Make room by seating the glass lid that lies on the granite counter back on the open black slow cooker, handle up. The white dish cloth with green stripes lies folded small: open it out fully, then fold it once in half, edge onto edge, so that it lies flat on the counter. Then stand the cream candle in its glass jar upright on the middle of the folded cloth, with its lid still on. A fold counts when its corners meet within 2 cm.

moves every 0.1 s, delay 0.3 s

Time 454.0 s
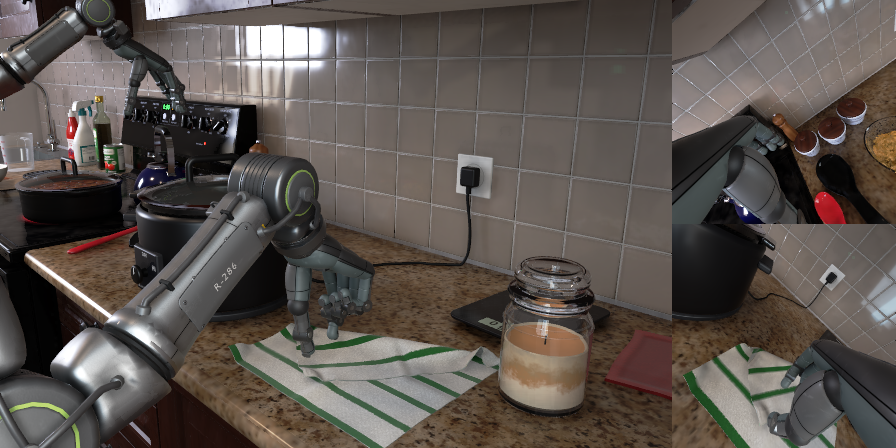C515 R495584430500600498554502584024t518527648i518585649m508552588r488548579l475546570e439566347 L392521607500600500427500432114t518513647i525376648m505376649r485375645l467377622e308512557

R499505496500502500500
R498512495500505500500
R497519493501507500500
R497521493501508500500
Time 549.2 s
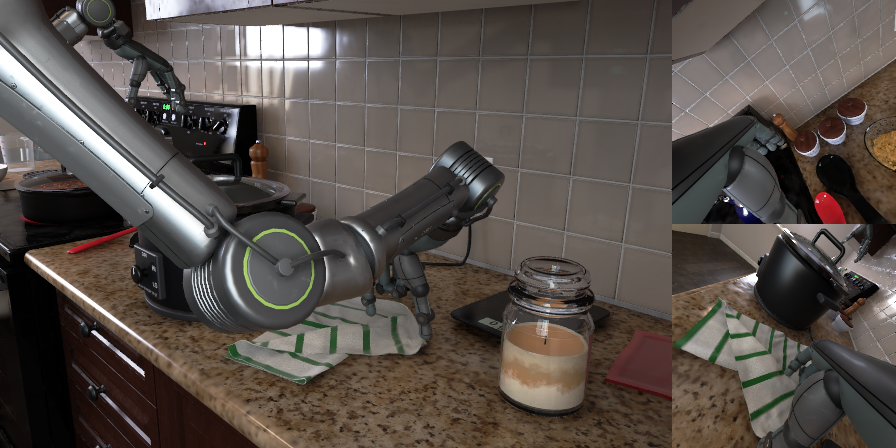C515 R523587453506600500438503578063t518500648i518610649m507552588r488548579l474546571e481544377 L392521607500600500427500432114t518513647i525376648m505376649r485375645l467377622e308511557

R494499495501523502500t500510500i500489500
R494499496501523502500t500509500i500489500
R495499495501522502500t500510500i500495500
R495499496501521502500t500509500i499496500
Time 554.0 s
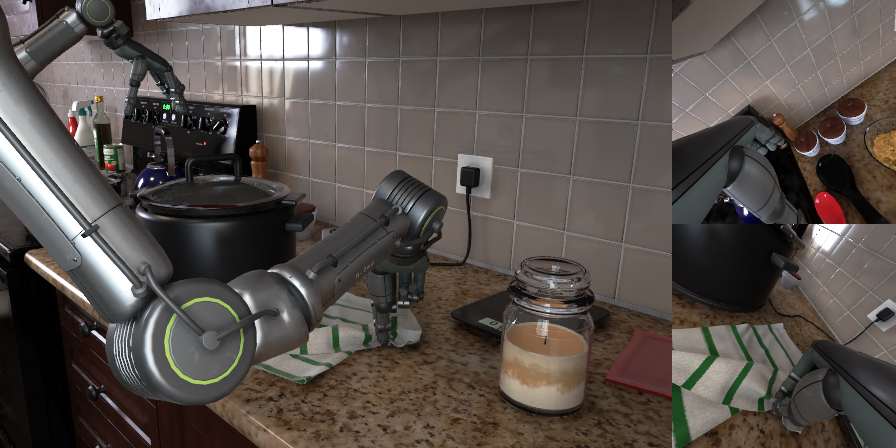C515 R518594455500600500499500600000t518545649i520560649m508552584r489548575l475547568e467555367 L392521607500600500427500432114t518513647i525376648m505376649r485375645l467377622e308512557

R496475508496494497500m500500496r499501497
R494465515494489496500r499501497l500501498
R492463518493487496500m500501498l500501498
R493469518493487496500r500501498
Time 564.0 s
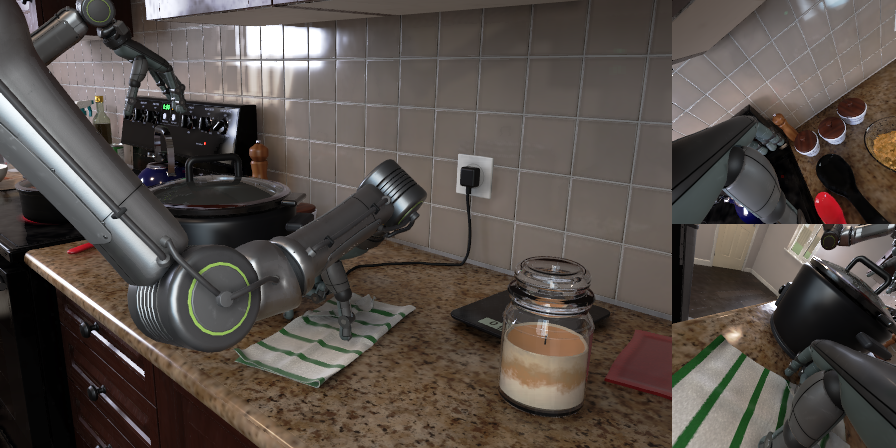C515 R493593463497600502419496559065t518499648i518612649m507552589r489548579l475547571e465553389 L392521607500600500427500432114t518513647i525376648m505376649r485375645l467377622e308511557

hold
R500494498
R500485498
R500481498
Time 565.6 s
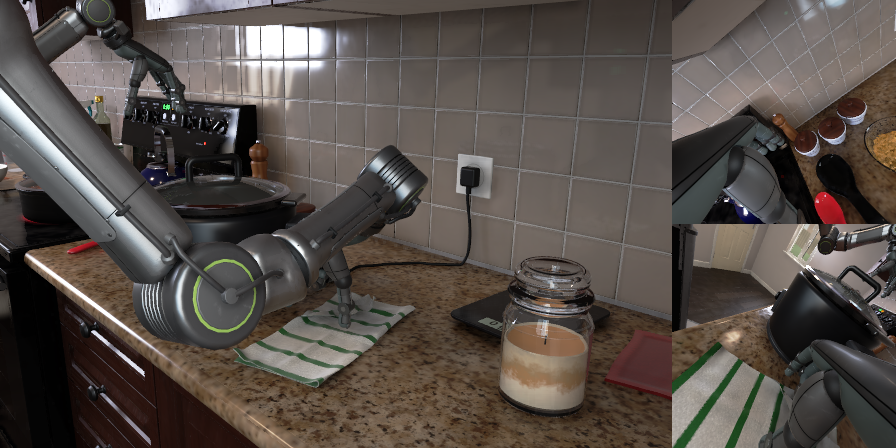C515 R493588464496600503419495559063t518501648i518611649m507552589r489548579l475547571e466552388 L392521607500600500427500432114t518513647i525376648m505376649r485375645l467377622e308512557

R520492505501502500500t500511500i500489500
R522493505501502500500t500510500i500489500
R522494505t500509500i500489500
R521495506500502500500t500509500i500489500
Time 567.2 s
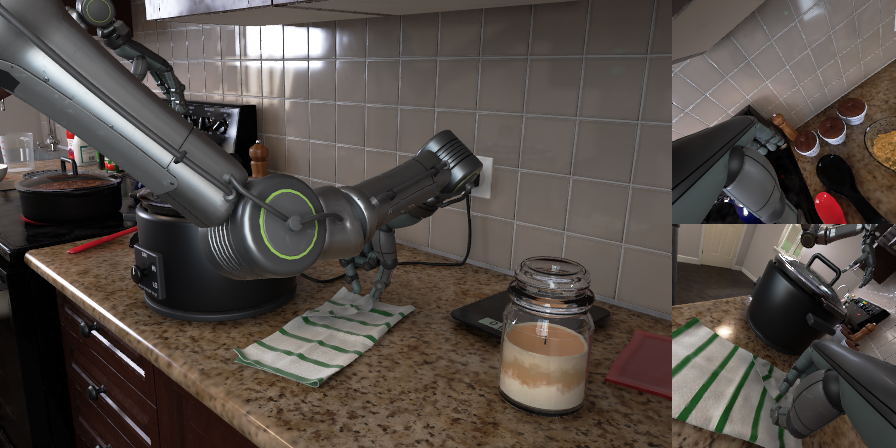C515 R513583472496600504422494563010t518536648i518575649m508552588r488548578l475547571e481538398 L392521607500600500427500432114t518513647i525376648m505376649r485375645l467377622e308511557

R500498500502498500500
R501498502506496499500
R502498505511493499500
R503498507515491500500
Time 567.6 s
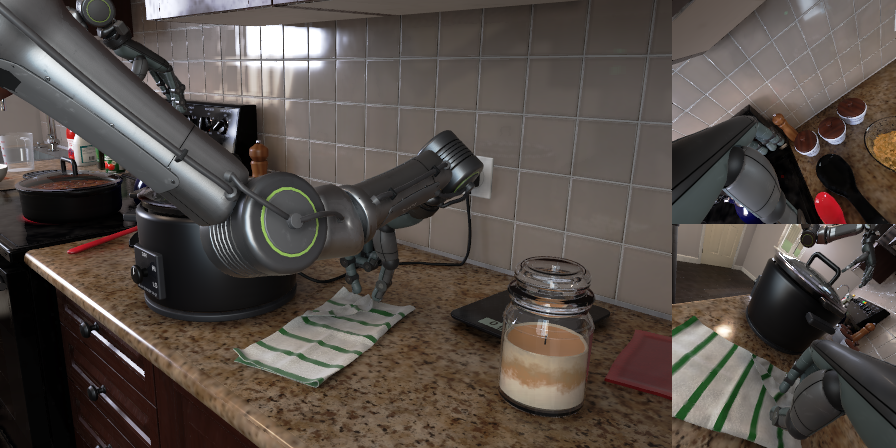C515 R513584473496600504422494563012t518535648i518576649m508552588r488548579l474546571e481538398 L392521607500600500427500432114t518513647i525376648m505376649r485375645l467377622e308511557

R504498509518489501500
R505498511520489501500
R506501511521489502500
R506503511520490503500
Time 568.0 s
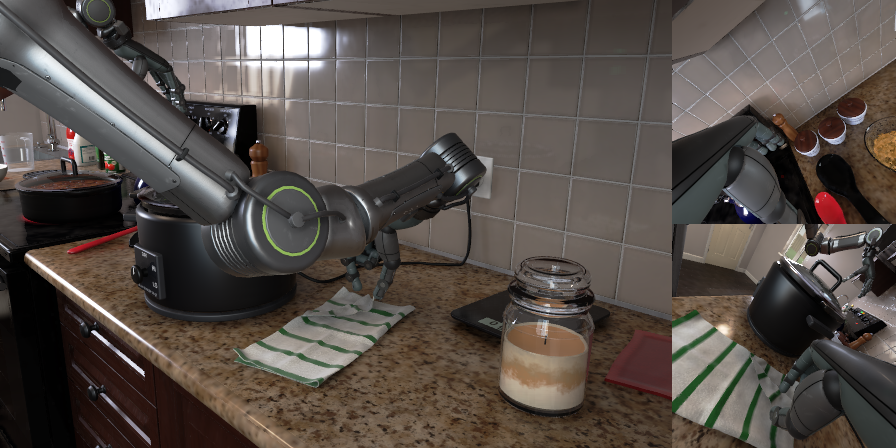C515 R514583475496599513418489557012t518535648i518576649m508552588r488548579l474547571e482537397 L392521607500600500427500432114t518513647i525376648m505376649r485375645l467377622e308511557

R505506509517492503500
R504506507513494502500
R502505503
hold
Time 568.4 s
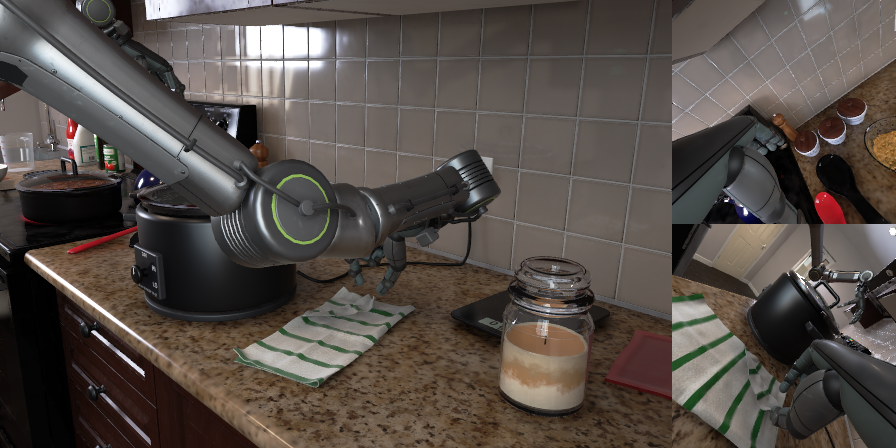C515 R515583480491594534413476542012t518535648i518576649m508552588r488548579l474547571e485534399 L392521607500600500427500432114t518513647i525376648m505376649r485375645l467377622e308511557

R500500499
hold
hold
hold
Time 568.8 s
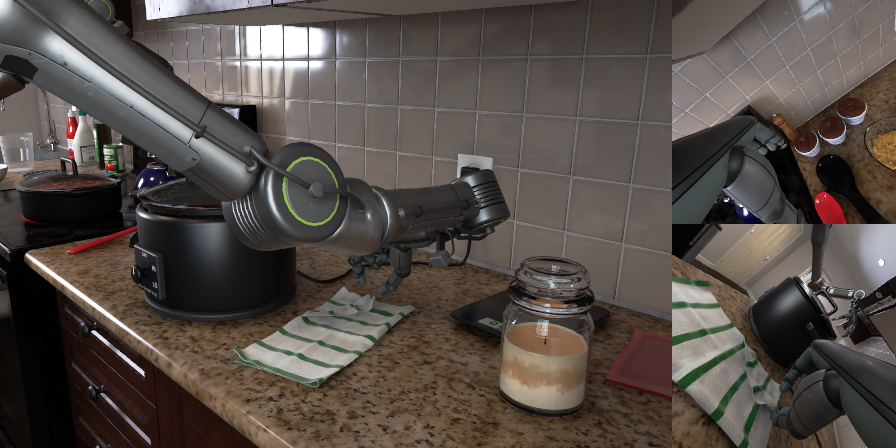C515 R516585483487589543411470535012t518535648i518576649m508552588r488548579l474547571e486531401 L392521607500600500427500432114t518513647i525376648m505376649r485375645l467377622e308511557

R498506497
R497512497
R497516497
R498515497
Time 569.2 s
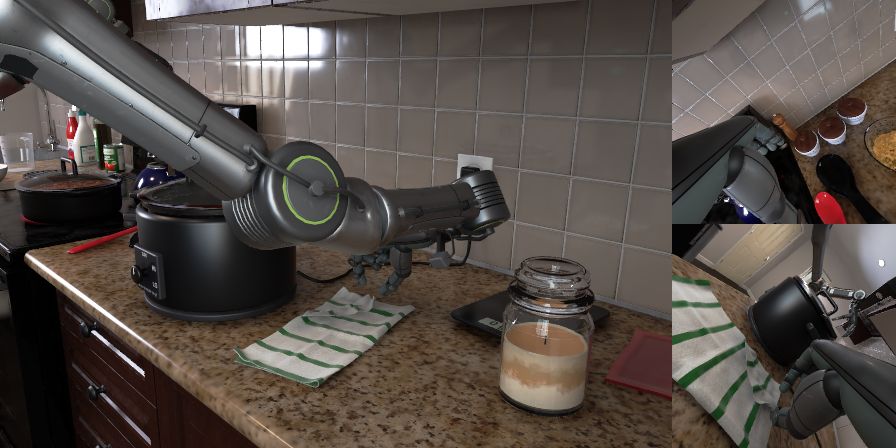C515 R516585483487589543411470535012t518535648i518576649m508552588r488548579l474547571e487530401 L392521607500600500427500432114t518513647i525376648m505376649r485375645l467377622e308511557

R499510497
hold
hold
hold
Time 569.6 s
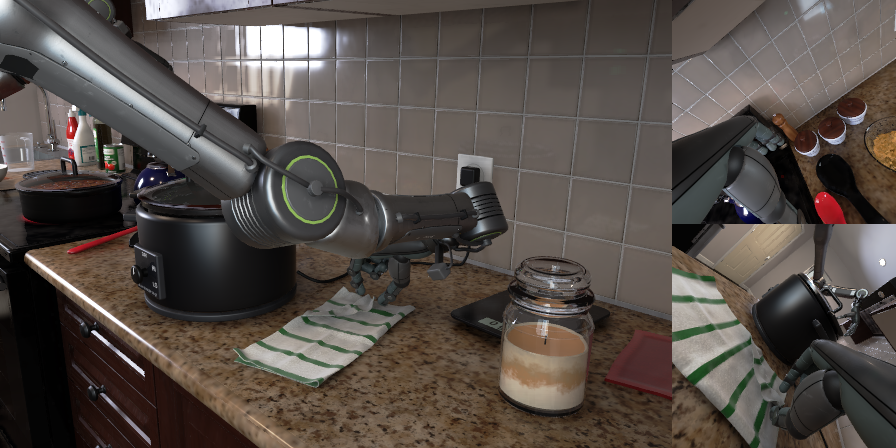C515 R516590482487589543411470535012t518535648i518576649m508552588r488548579l474547571e486530402 L392521607500600500427500432114t518513647i525376648m505376649r485375645l467377622e308511557

hold
hold
hold
R499498498
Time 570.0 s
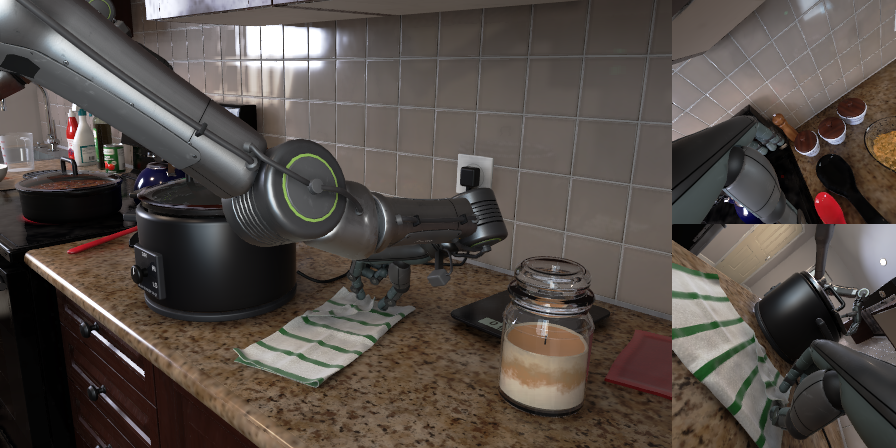C515 R516591482487589543411470535012t518535648i518576649m508552588r488548579l474547571e486530403 L392521607500600500427500432114t518513647i525376648m505376649r485375645l467377622e308511557

hold
hold
R499498498
hold
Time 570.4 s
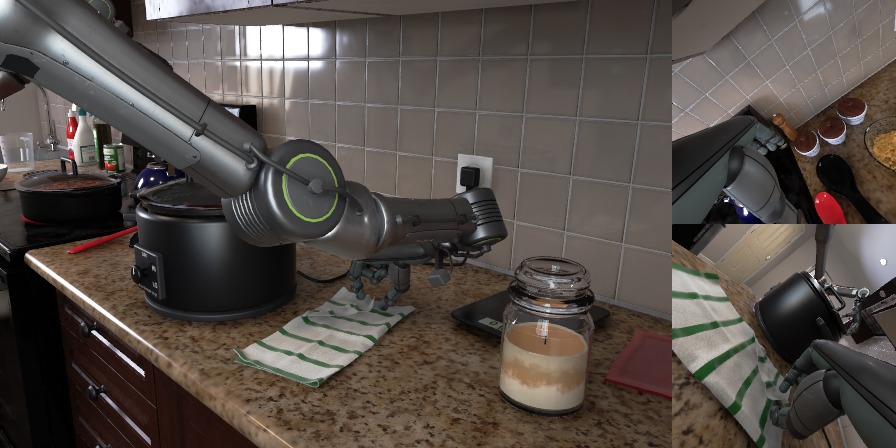C515 R516591482487589543411470535012t518535648i518576649m508552588r488548579l474547571e486530403 L392521607500600500427500432114t518513647i525376648m505376649r485375645l467377622e308511557

hold
R499499498t500504500i501496500
R499500499t500506500i501494500
R499501499
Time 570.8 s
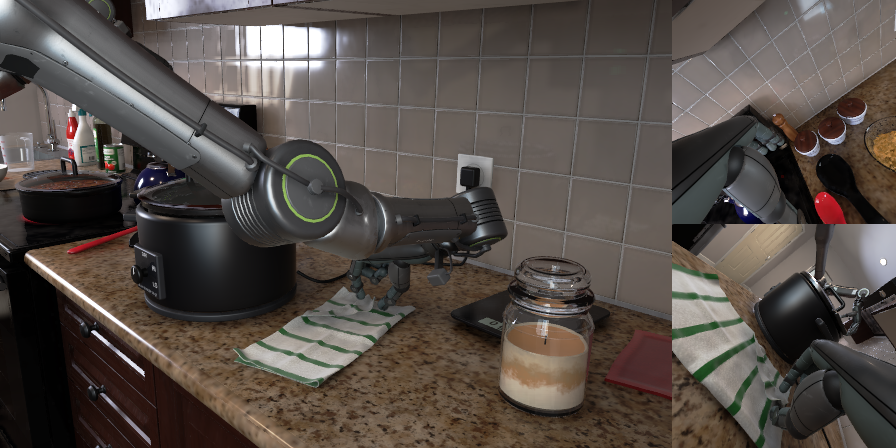C515 R516591482487589543411470535012t518535648i518576649m508552588r488548579l474547571e486530403 L392521607500600500427500432114t518513647i525376648m505376649r485375645l467377622e308511557

R498501499t499505500i500494500
R498501498t499504500i500494500
R498501498t500504500i501494500
R499501498t500505500i501494500
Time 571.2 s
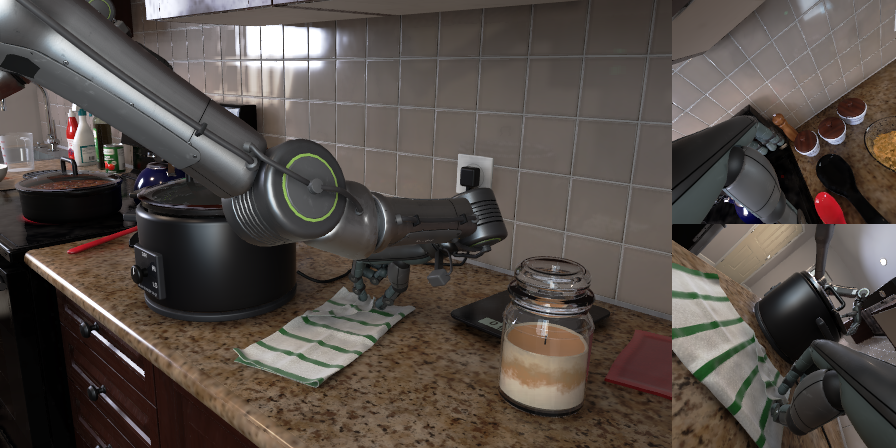C515 R516591482487589543411470535004t518540648i519571650m508552588r488548579l474547571e486530403 L392521607500600500427500432114t518513647i525376648m505376649r485375645l467377622e308511557

Rt500505500i501494499
Rt500505500i501494499
Rt500506499i501494498
Rt500507499
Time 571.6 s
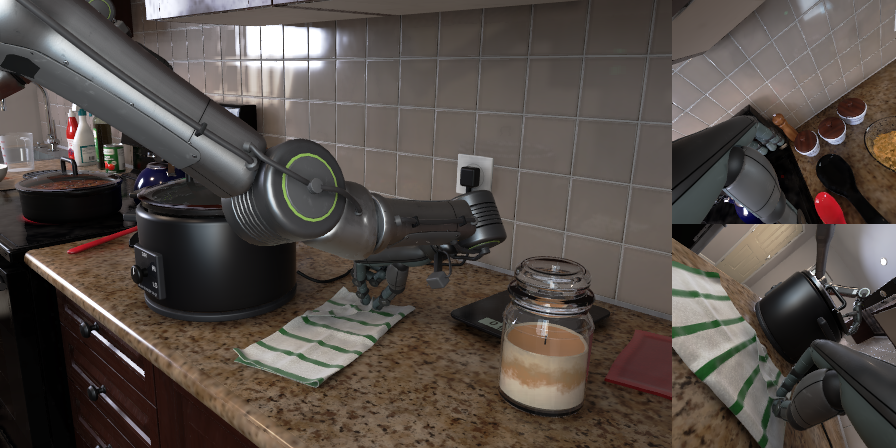C515 R516592482487589543411470535000t518545648i520565650m508552588r488548579l474547571e486530403 L392521607500600500427500432114t518513647i525376648m505376649r485375645l467377622e308511557

Rt501507498
Rt501512496i502487496m500500497r500500497l501500498
R499499498t502518493i503481493m500500496l501500497
Rt502519493i503480493r500500496
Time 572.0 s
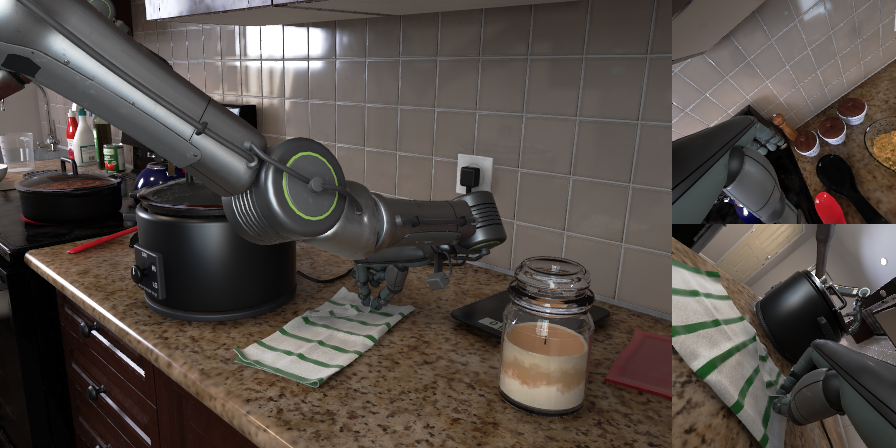C515 R516592482487589543411470535000t518546649i520564650m508552588r488548579l474547571e486530403 L392521607500600500427500432114t518513647i525376648m505376649r485375645l467377622e308511557

Rm500500496r500500496l501501497
Rm500500496l501501497
Rt502520493m500500496r500500497l501501497
R498496499499501500500m500500496r500501497l500500497
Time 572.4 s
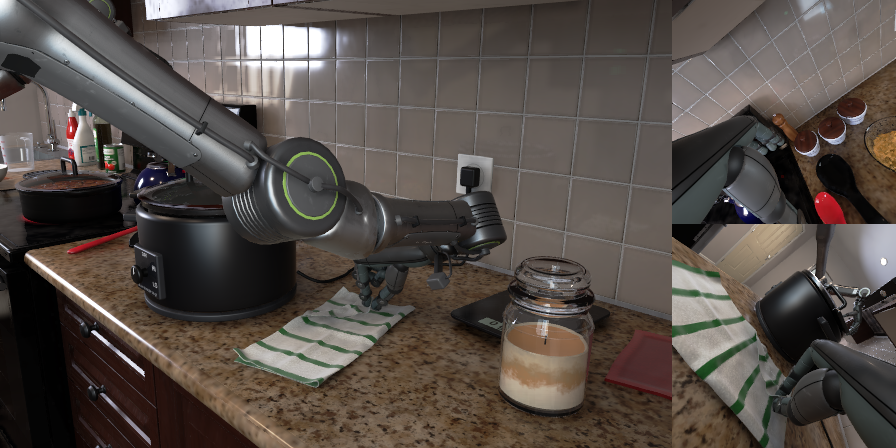C515 R516593482487589543411470535000t518546649i520562650m508552585r489548575l475547568e486530404 L392521607500600500427500432114t518513647i525376648m505376649r485375645l467377622e308511557

R497490501497503499500m500500496r500501497l500500497
R495484503494507498500r499501497
R493478506490511497500m500501497r499501497l500501498
R490477509487515497500l500501498
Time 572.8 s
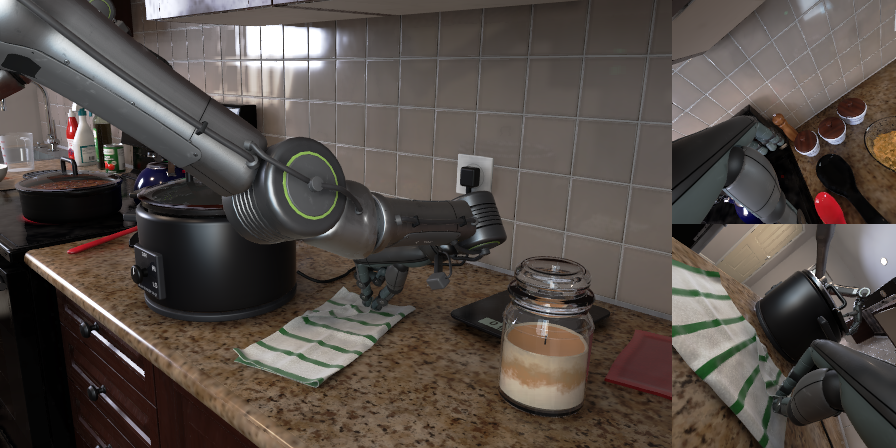C515 R516592482487589543411470535000t518546649i520562650m508552580r489548571l475548565e486530403 L392521607500600500427500432114t518513647i525376648m505376649r485375645l467377622e308511557

R489480512486517497500m500501498r500501498
R489484514485518498500m500501499r500502499l500501499
R489488514485517499500r500502499
R490490513487515500500
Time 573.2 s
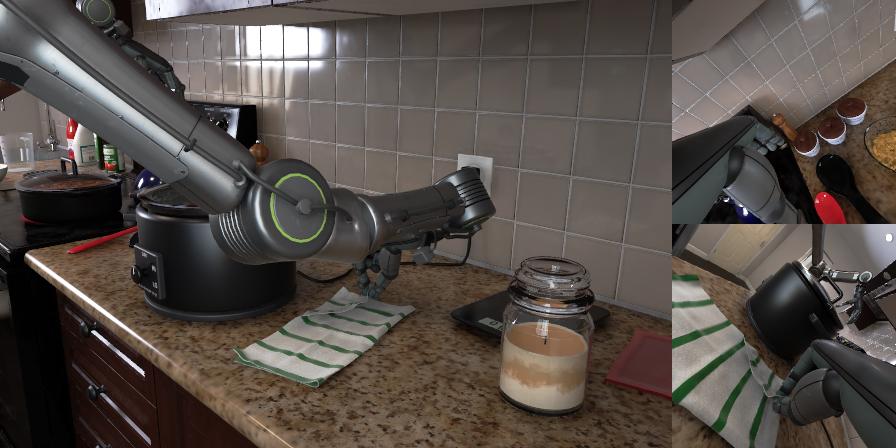C515 R514587484493593535415477546000t518546649i520562650m508553576r488549568l474548562e482535400 L392521607500600500427500432114t518513647i525376648m505376649r485375645l467377622e308511557

R493492509490512500500
R495494505494508500500
R497496502497505500500
R499498499
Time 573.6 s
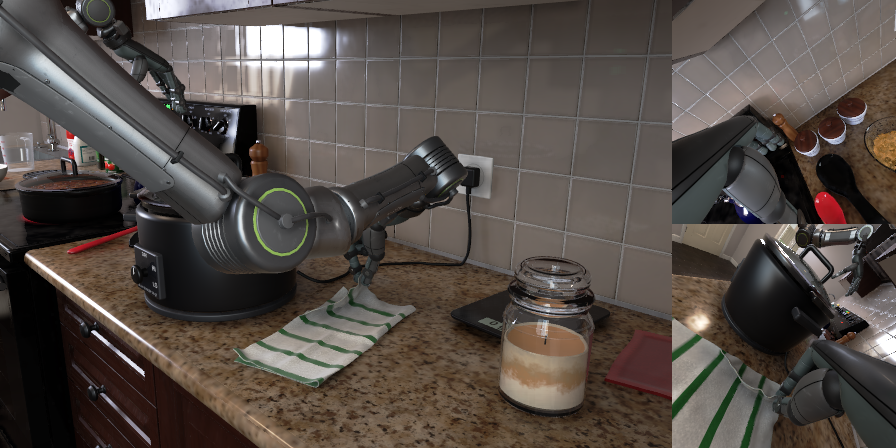C515 R511583488500598519425487565000t518546649i520562650m508553575r488551567l474549561e478538403 L392521607500600500427500432114t518513647i525376648m505376649r485375645l467377622e308511557

hold
R500499498500500500500
hold
R499499499
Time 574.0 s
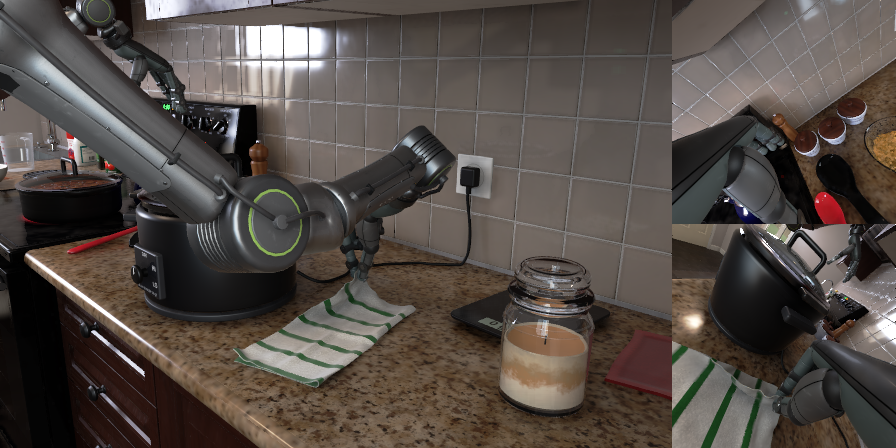C515 R510582490502599514430491571000t518546649i520562650m508554575r488551567l474549561e476539404 L392521607500600500427500432114t518513647i525376648m505376649r485375645l467377622e308511557

R498501501498502500500
R497503503495505500500
R495506506491509500500
R493509508487513500500
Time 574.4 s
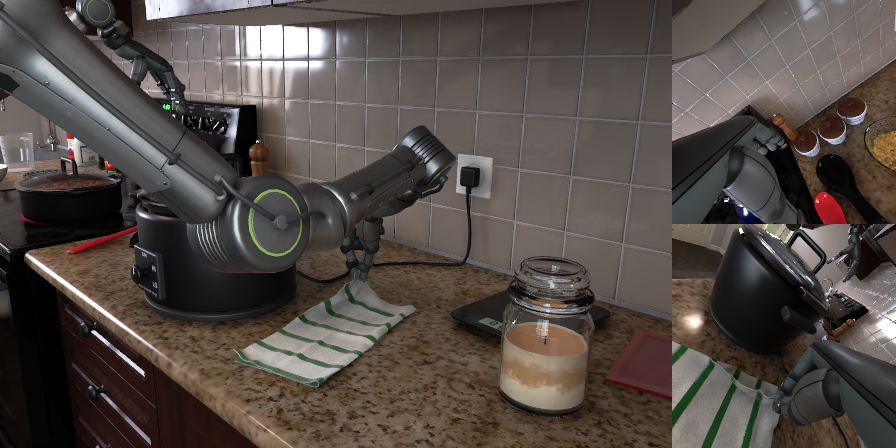C515 R510582490502599514430491571000t518546649i520562650m508554575r488551567l474549561e476539404 L392521607500600500427500432114t518513647i525376648m505376649r485375645l467377622e308511557

R492511510485515501500i503481493
R492512511484517502500
R491512513484518503500
R492512513485518503500t501521493
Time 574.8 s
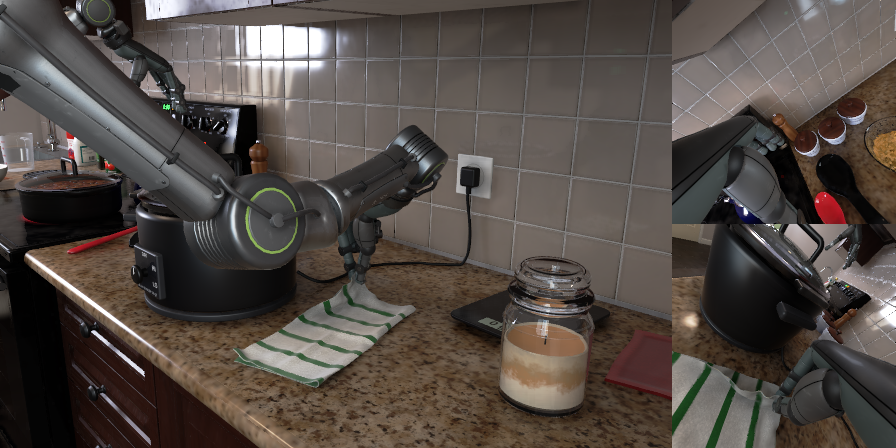C515 R509584491502600505436497577000t518546649i520562650m508554575r488551567l474549561e474539408 L392521607500600500427500432114t518513647i525376648m505376649r485375645l467377622e308511557

R491511515486518503500
R492509516488516503500
R493507514491514503500
R495504511494510502500
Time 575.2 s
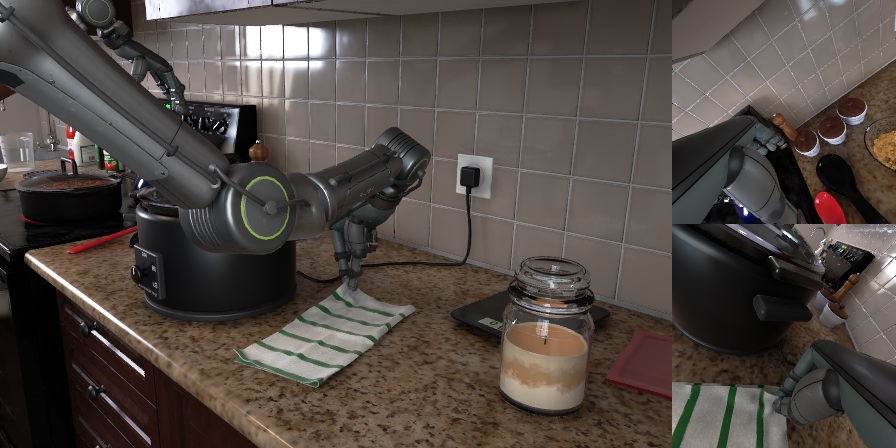C515 R506588495498599487452511587000t518546649i520562650m508554575r488551567l474549561e472536415 L392521607500600500427500432114t518513647i525376648m505376649r485375645l467377622e308512557

R497502506497507501500
hold
hold
hold
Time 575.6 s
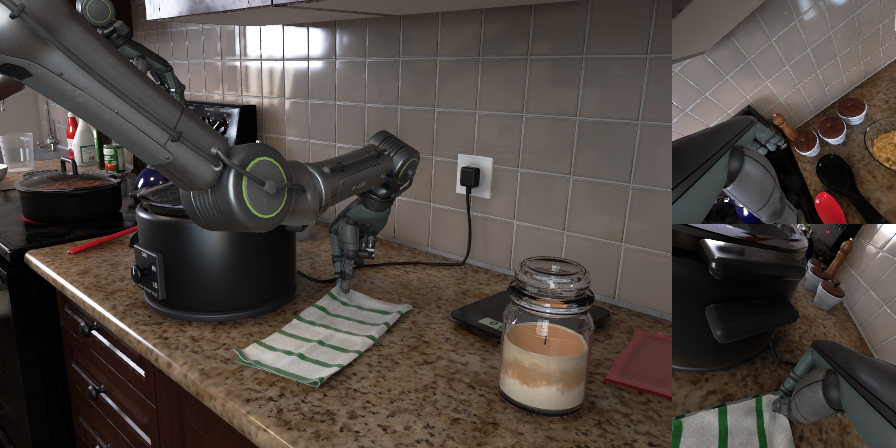C515 R504591499491597476466520592000t518546649i520562650m508554575r488551567l474549561e471532422 L392521607500600500427500432114t518513647i525376648m505376649r485375645l467377622e308512557

R499499498t501521493
hold
Rt501518494i503483494m500500501r500500501l500500501
Rt501506497i501496498m500499506r500497503l501498503
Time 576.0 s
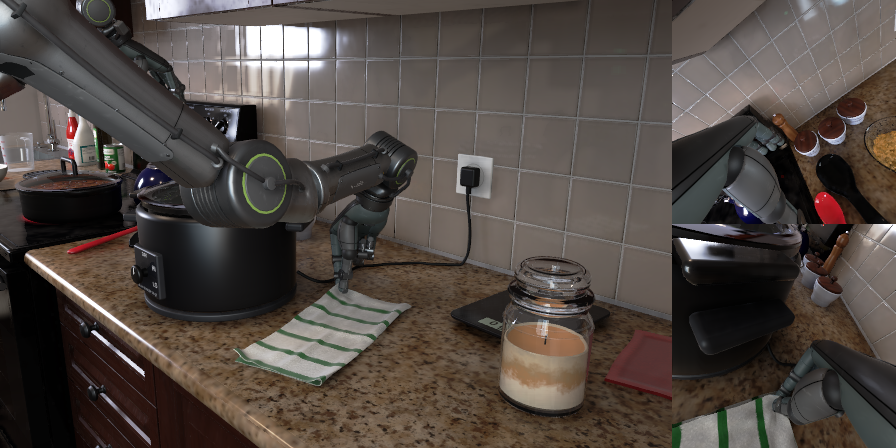C515 R503592500490596475469521593000t518546649i520562650m508554575r488551567l474549561e470531423 L392521607500600500427500432114t518513647i525376648m505376649r485375645l467377622e308511557

Rt500493499i499509500m500499510r500499506l500499505
Rt499489499i498513499m500501509r500498506l501498505
Rt500488499i498517498m500500507r500499505l500499504
Rt500493500i499510500m500499504r500500502l500500502
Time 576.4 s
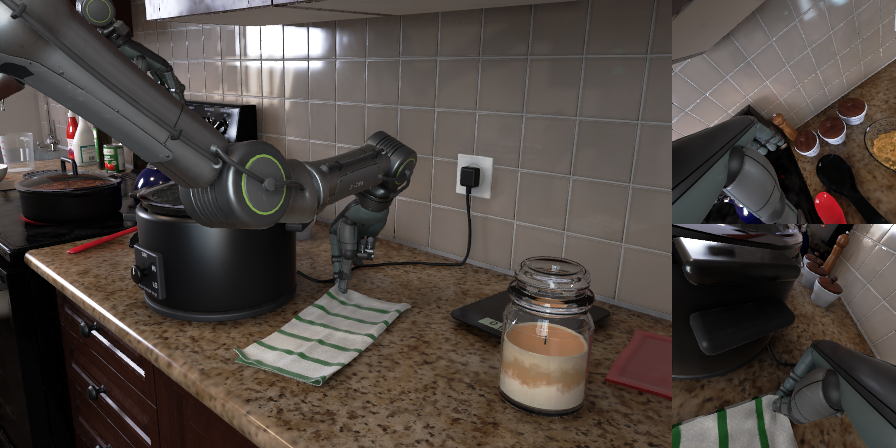C515 R503592500490596475469521593000t518546649i520563650m508553576r488550568l474549562e470532423 L392521607500600500427500432114t518513647i525376648m505376649r485375645l467377622e308511557

Rt500498500i499503500r500500502l500500502
Rm500499501r500500502l501500502
Ri500499500r500499504
Rr500500502l501500502
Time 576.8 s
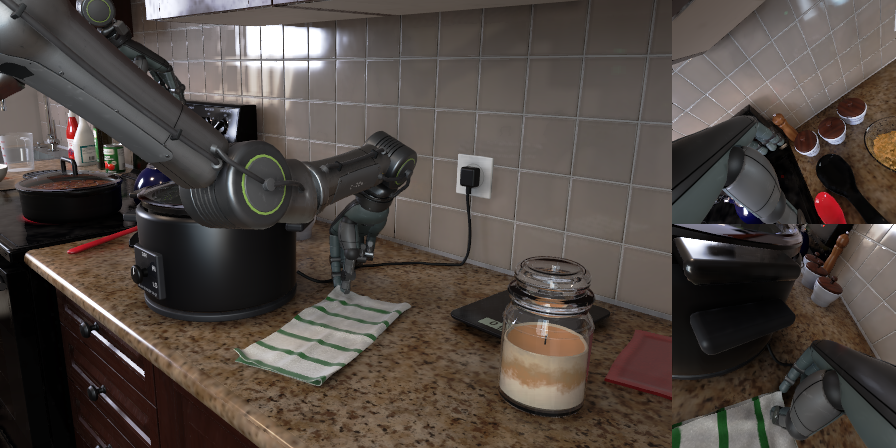C515 R503592500490596475469521593013t518534648i518577649m508552587r488548575l474547567e470532423 L392521607500600500427500432114t518513647i525376648m505376649r485375645l467377622e308511557

R500494498r500500502
R500486498l500499501
R500480495503499500500
R499477490508499499500
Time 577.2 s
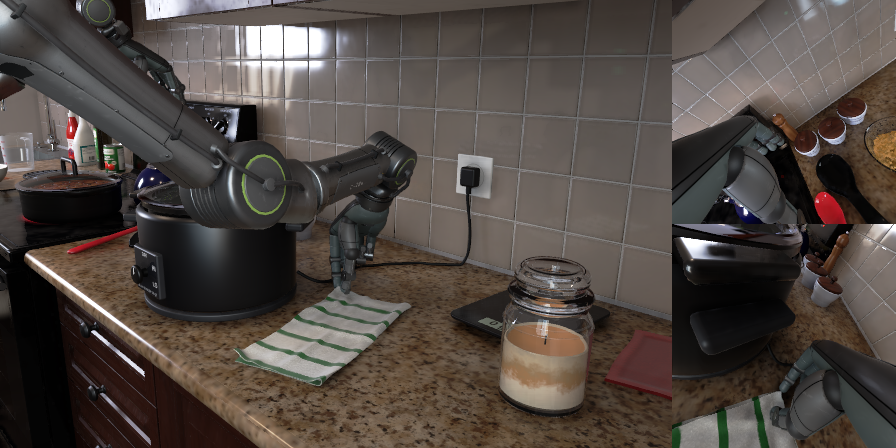C515 R503592500490596475469521593012t518535648i518577649m508552588r488548578l475547570e470532423 L392521607500600500427500432114t518513647i525376648m505376649r485375645l467377622e308511557

R498479484512499498500
R498482479515499498500
R498486479515499498500
R499490482513499499500
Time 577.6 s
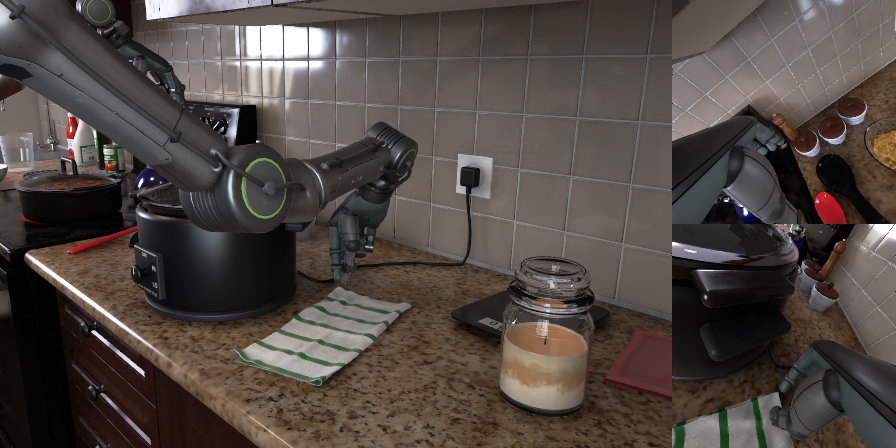C515 R503587500491597478468518593012t518535648i518577649m508551588r488548579l474546571e470533421 L392522607500600500427500432114t518513647i525376648m505376649r485375645l467377622e308511557

R499493488509500499500
hold
hold
hold
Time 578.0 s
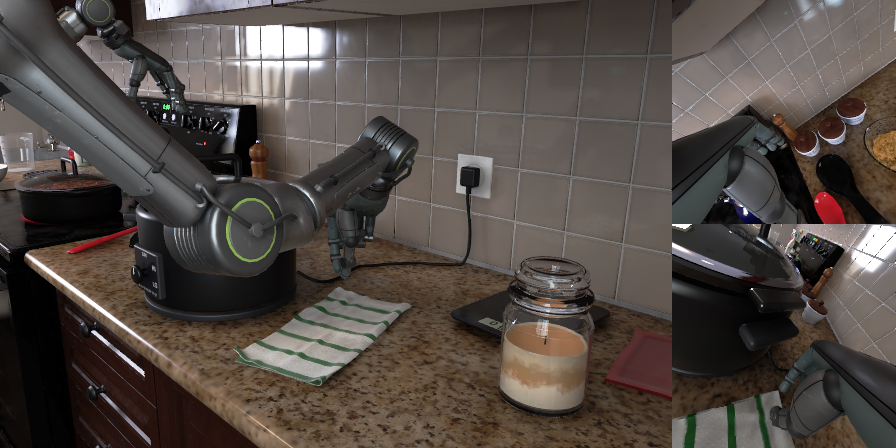C515 R503582494494600494468504595012t518535648i518577649m508551588r488548579l474546571e468543409 L392521607500600500427500432114t518513647i525376648m505376649r485375645l467377622e308511557

hold
hold
hold
R497499487500501500500
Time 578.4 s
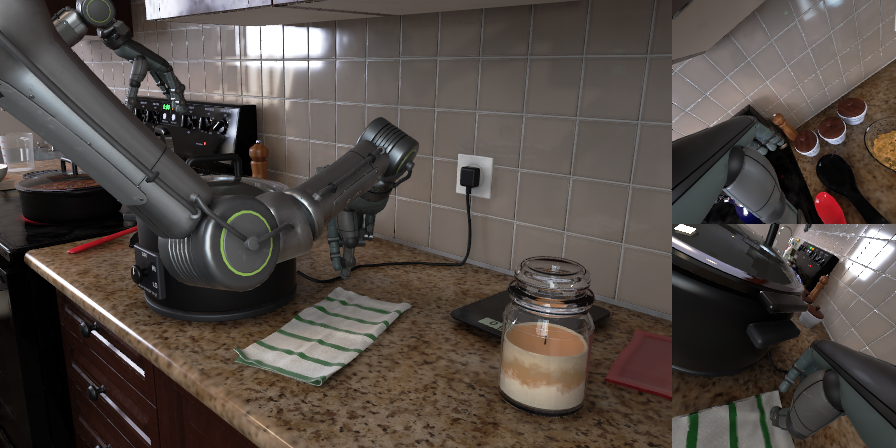C515 R503581493494600497468501595012t518535648i518577649m508551588r488548579l474546571e468544406 L392521607500600500427500432114t518513647i525376648m505376649r485375645l467377622e308511557

R493500475500502500500
R487500458499504500500
R481500446498505500500
R475500438497506500500
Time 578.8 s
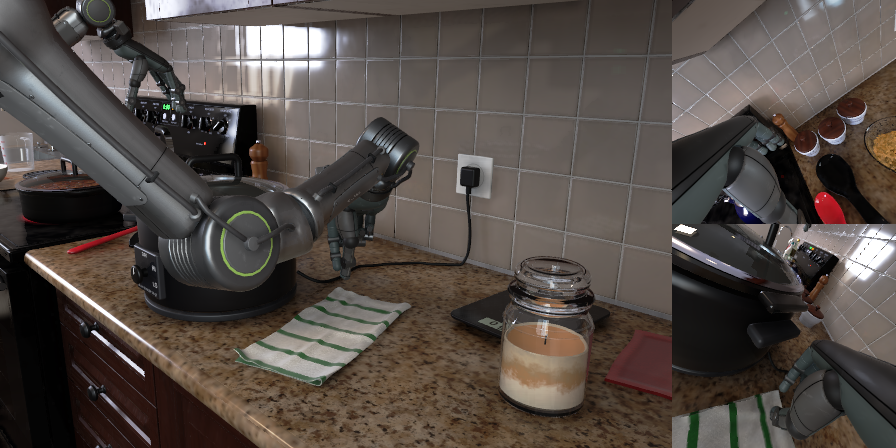C515 R503581493494600497468501595012t518535648i518577649m508551588r488548579l474546571e468545406 L392521607500600500427500432114t518513647i525376648m505376649r485375645l467377622e308511557

R469500436496505501500
R464501437495505501500
R459500439494505501500
R457500440494505501500
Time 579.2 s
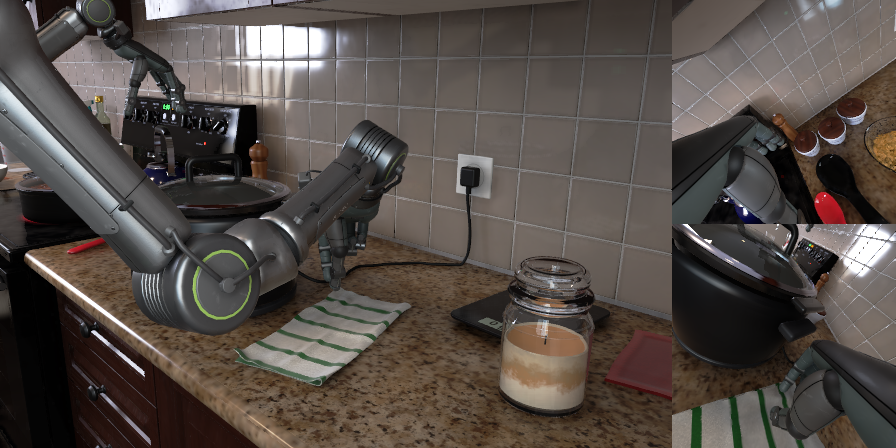C515 R498581478495600496473502596012t518535648i518577649m508551588r488548579l474546571e462553393 L392521607500600500427500432114t518513647i525376648m505376649r485375645l467377622e308511557

R456500441494505502500
R458502442494505502500
R461503445494505502500
R468506454495504501500
